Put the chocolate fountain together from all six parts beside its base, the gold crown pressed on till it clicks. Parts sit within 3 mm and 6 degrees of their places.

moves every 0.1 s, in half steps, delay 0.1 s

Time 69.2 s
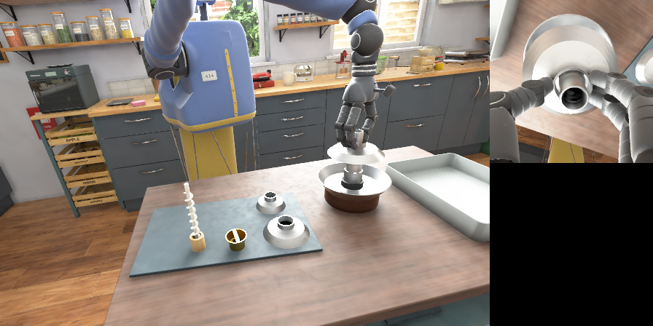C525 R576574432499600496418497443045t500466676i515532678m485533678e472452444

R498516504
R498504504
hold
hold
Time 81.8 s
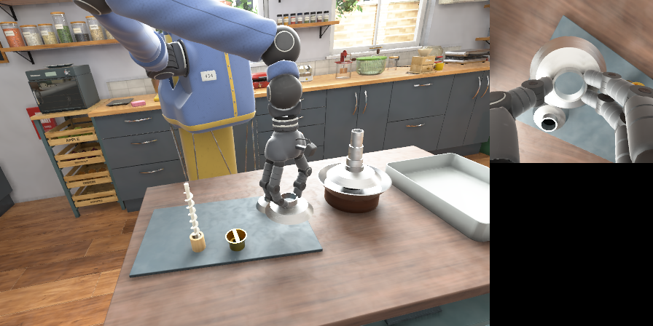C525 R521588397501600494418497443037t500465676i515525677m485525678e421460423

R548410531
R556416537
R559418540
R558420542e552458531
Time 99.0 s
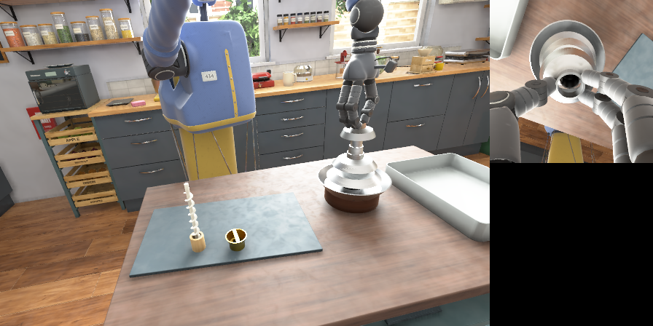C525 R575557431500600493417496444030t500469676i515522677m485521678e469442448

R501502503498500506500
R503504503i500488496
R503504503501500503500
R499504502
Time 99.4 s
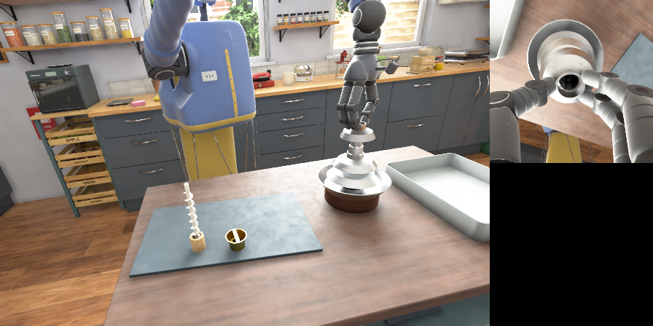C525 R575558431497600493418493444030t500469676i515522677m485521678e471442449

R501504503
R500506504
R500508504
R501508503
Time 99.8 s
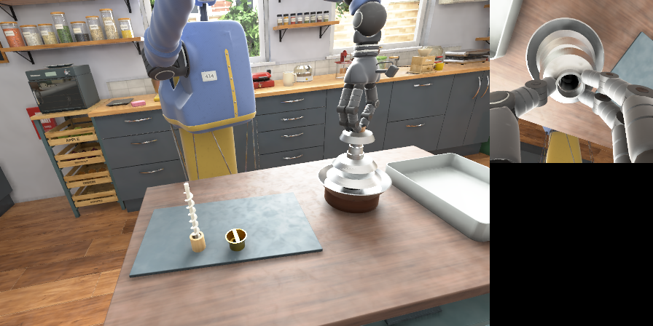C525 R575560431497600493418493444030t500469676i515522677m485521678e472443449

R501508503
R501508503
R500508504
R500508504
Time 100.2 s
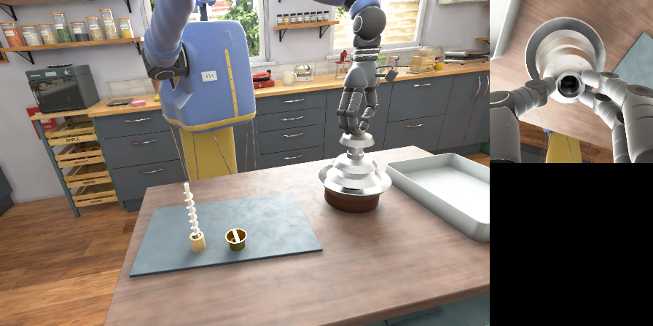C525 R575562431496600493418493444030t500469676i515522677m485521678e472445448

R501508503
R501508503
R501510503
R499510502
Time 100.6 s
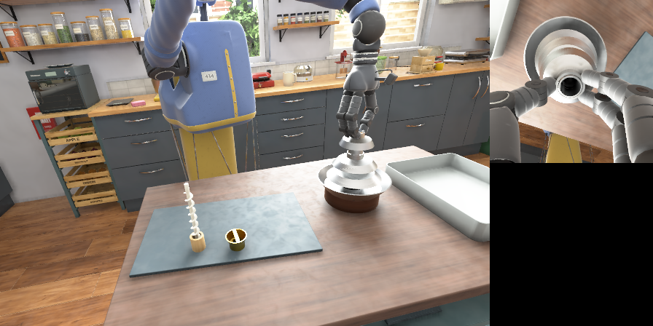C525 R575565431497600493418493444030t500469676i515522677m485521678e472446447

R499510502
R501508503
R501508503
R501508503
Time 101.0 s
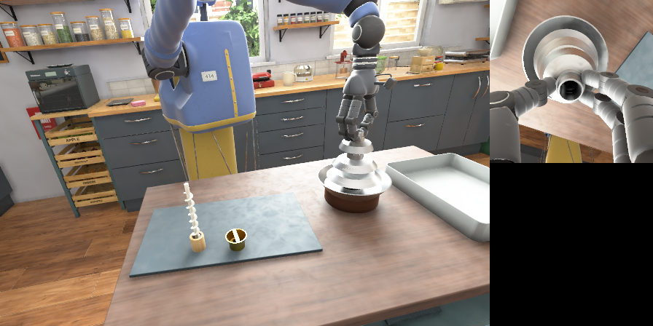C525 R575567431497600493418493444030t500469676i515522677m485521678e473448447

R498508504
R500508504
R501508503
R501508503
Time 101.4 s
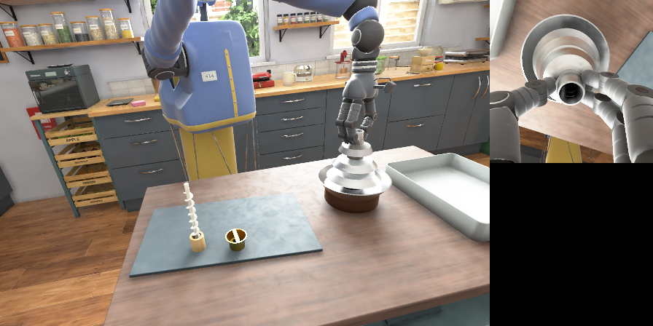C525 R575569431496600493418493444030t500469676i515522677m485521678e473449446

R501506503
Ri500487495m500482494
R501498503
hold
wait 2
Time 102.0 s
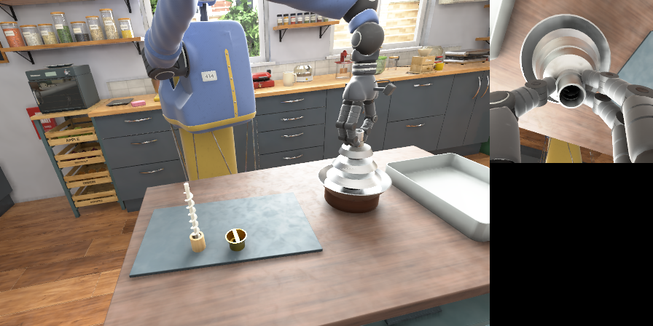C525 R575570431496600493418493444032t500468677i515523677m485522679e473449446

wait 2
Rt500515496i500490497m500486496
Rt500505499i500497499m500495499
Rt500499500i500501500m500501500
Rt500498500i500502500m500502500
R499498502t500497500i500503500m500503500
Rt500496500i500504500m500504500
hold
Rt500499499i500504500m500506499
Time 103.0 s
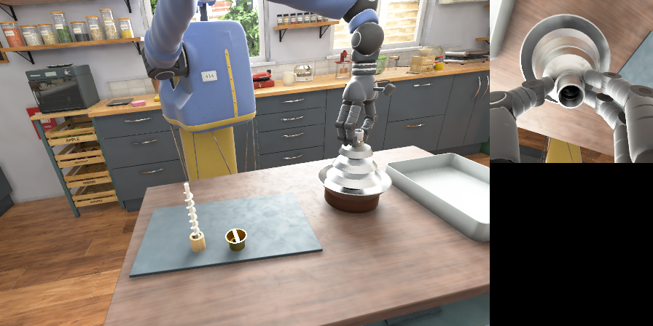C525 R575570431497600493418493444040t500464677i515527677m485526679e473449446

Rt500502499i500504500m500507499
Rt500503500i500503501m500505499
hold
Ri500501501
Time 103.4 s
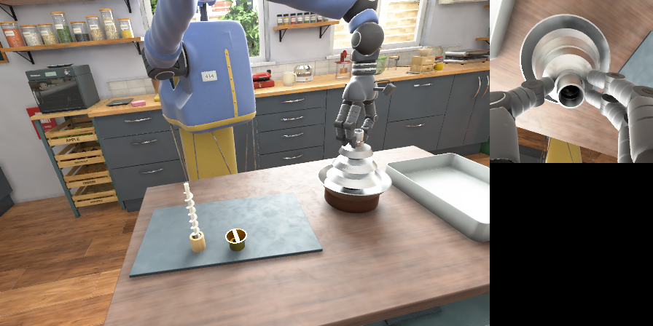C525 R575570431497600493418493444042t500467677i515531678m485532678e473449446

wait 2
R501488503
R500474504
R500450504
R500430504t500504500i500495500m500496500
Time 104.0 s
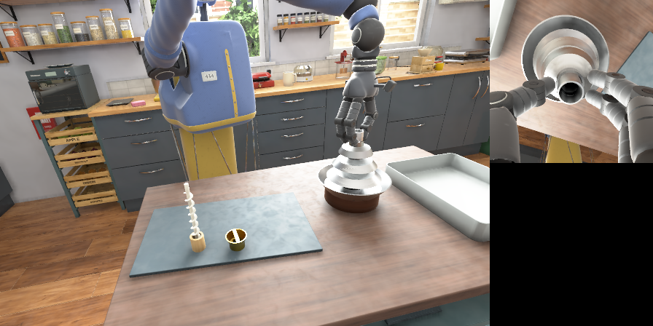C525 R575565431497600493418493444042t500467677i515531678m485532678e472446447

R500410504t500505500i500494500m500495500
R497398503t500505500i500494500e497436542
R480396496t500505500i500496500m500495500e483422545
R461408490498500499500t500502499i500498499m500498499e460434527
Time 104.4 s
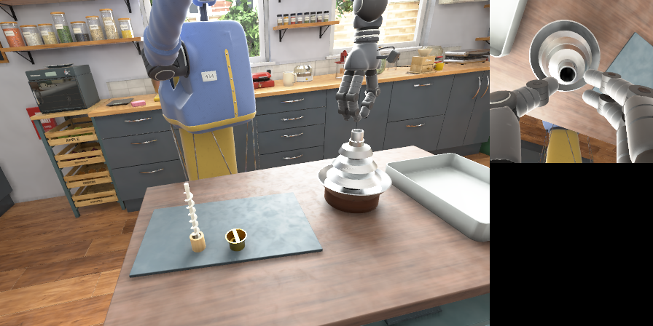C525 R573545431497600493418493444031t500472677i515525678m485526678e469433454

R448444484491500490500t500508498i500493498m500494499
R441478480483500480500t500502500i500498500m500499500e388490451
R424502474478498475500t500507498i500494499m500495499e367506435
R408514470478498475500t500498501i500503501m500501501e358508440
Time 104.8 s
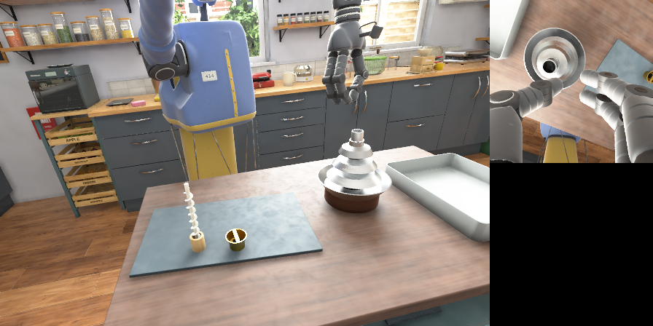C525 R561539426509598482417497444022t500477676i515521677m485523677e446427447

R400518469479500478500
R400518470479500482500
R400522469479500487500
R401522467482500490500e393514481
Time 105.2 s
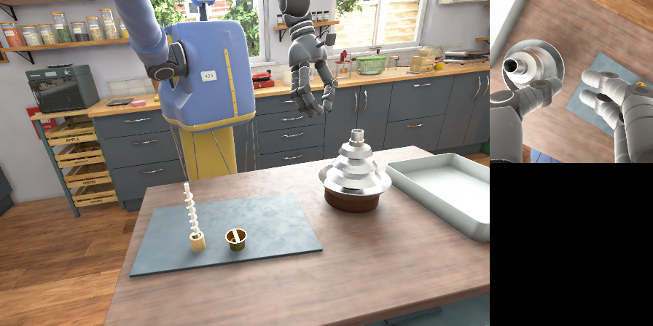C525 R539543418522592467417500444025t500476676i515523678m485523678e418429439

R400522464486500496500e401514486
R400520464489500500500e407516489
R402520465492500503500
R400520464495502507500
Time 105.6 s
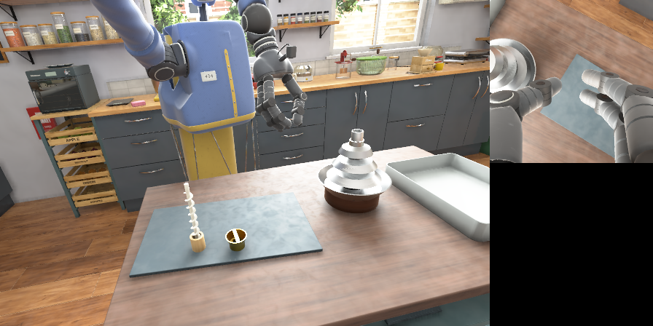C525 R518548410524588460418497444026t500475676i515524678m485523678e397431437

R400520464500502511500
R402518465503502512500
R403518463509500515500
R403518463513500516500
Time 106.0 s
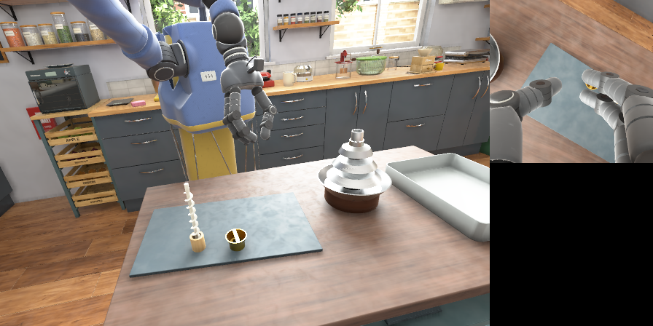C525 R496553402517591462418492444026t500475676i515524678m485524678e381436436

R403518461516502518500
R403518461521502518500
R403518461523500516500
R403518461525500517500e464522498
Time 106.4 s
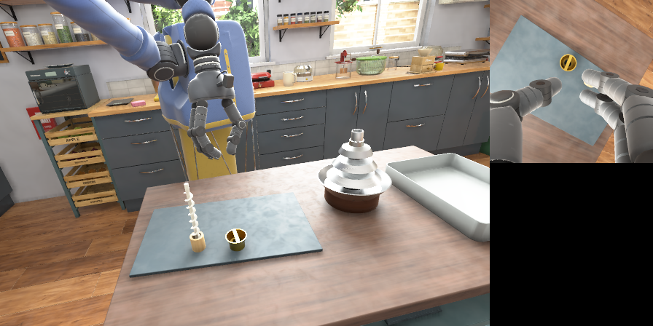C525 R475557393506597476419491443026t500475676i515524678m485524678e369442436

R415516466524500515500e479516498
R431512473521500511500
R453506482516500509500
R468502489510500507500
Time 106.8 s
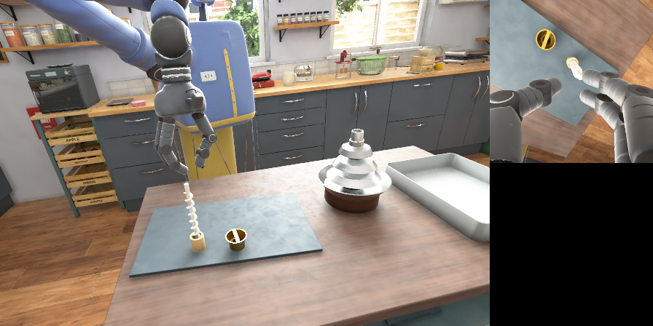C525 R459561387499600491420494441026t500475676i515524678m485524678e364445436

R486500496
hold
hold
R501496503
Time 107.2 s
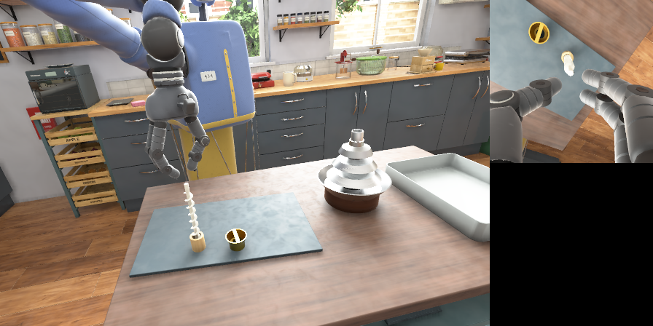C525 R457561386497600493420494441026t500475676i515524678m485524678e364445436

hold
hold
R501508503
R501518503
R501532503501500498500
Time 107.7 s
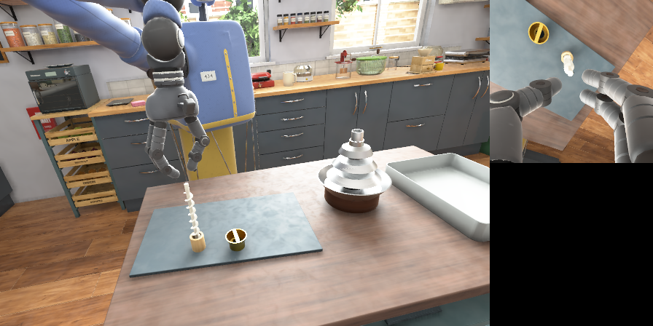C525 R457563386497600493420494441026t500475676i515524678m485524678e364446435

R502538501
R502536501500500500500
R501524503e508512492
R500510504
